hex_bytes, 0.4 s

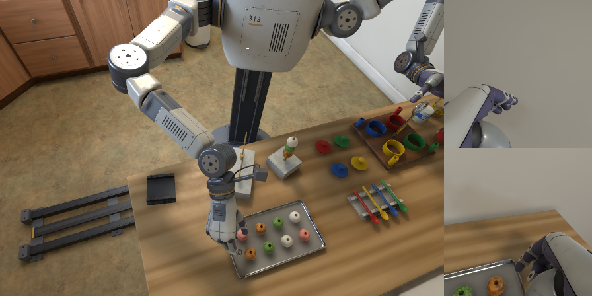R 84 679 207, 45 88 -14, -31 0 -95, 22, tips 15 21 125, 15 73 126, 7 44 74, -10 40 66, -21 39 59. L 585 460 500, -56 6 -83, -74 42 53, 96, tips 15 12 123, 21 -106 124, 4 -106 125, -13 -107 122, -28 -104 102. Base. Camera 755, 4 81 58, 100 -5 0

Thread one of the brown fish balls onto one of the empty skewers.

80781D8058087EF810C43800800800800800800800800800800800800800800800800800800800800800000800800800800800800800800800800800800800800800800800800
